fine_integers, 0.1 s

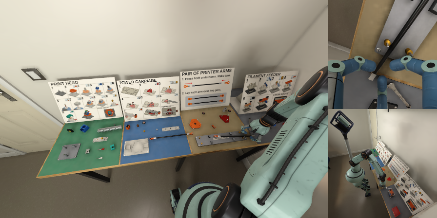R 304 -416 19, 1 0 -100, 99 -11 1, 27, tips 0 -21 133, 20 11 133, -18 10 133. Base. Head -8 50. Camera 47 199 696, 64 -9 -77, -14 -99 0
30442,-41585,1852,23381,20889,75,2652,0,-2071,13272,1957,1114,13300,-1792,1007,13281,0,0,0,-1379,8732

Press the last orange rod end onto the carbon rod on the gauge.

31661,-39192,5057,22148,21043,70,2616,0,-2063,13272,1857,1014,13300,-1859,1014,13235,-3,-21,-5,-1349,8735
